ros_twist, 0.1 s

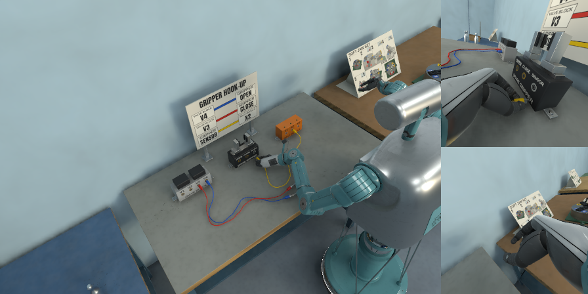R 519 -370 231, 74 35 -57, 42 -91 0, 15, tips 15 26 124, 15 68 126, 6 43 74. L 627 256 11, 82 2 -57, -1 -100 -6, 1, tips 18 -34 124, 16 -57 125, 6 -44 71. Base. Camera -293 901 1301, 63 -30 -72, -54 -83 -14

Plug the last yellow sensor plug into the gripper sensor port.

right_twist: {linear: {x: 0.000, y: 0.000, z: 0.000}, angular: {x: 0.00, y: 0.00, z: 0.00}}
right_gripper: {position: 0.015}
right_thumb: {thumb_x: 0.000, thumb_y: 0.000, thumb_z: 0.000}
right_index: {index_x: 0.000, index_y: 0.000, index_z: 0.000}
right_middle: {middle_x: 0.000, middle_y: 0.000, middle_z: 0.000}
left_twist: {linear: {x: -0.033, y: 0.000, z: 0.051}, angular: {x: 0.00, y: 0.00, z: 0.00}}
left_gripper: {position: 0.000}
left_thumb: {thumb_x: 0.000, thumb_y: 0.000, thumb_z: 0.000}
left_index: {index_x: 0.006, index_y: 0.009, index_z: 0.001}
left_middle: {middle_x: 0.000, middle_y: 0.000, middle_z: 0.000}
cmd_vel: {linear: {x: 0.000, y: 0.000}, angular: {z: 0.00}}
